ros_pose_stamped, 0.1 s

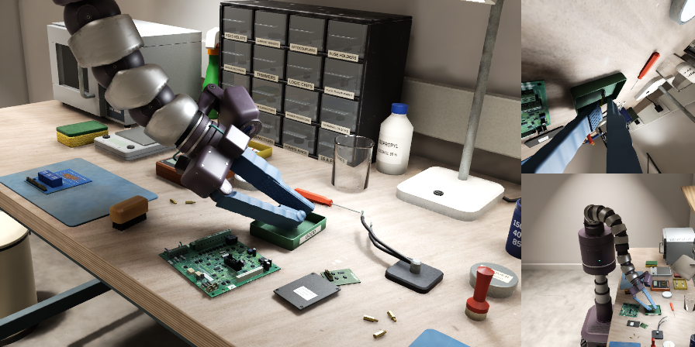R 618 459 39, 59 56 -58, -39 83 40, 13. Camera 1060 -148 394, -61 70 -37, 74 67 5
pose: {position: {x: 0.6184, y: 0.4593, z: 0.0389}, orientation: {x: -0.109, y: 0.883, z: 0.274, w: 0.366}}
gripper: {position: 0.0130}

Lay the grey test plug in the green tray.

pose: {position: {x: 0.6186, y: 0.4593, z: 0.0389}, orientation: {x: -0.109, y: 0.883, z: 0.275, w: 0.366}}
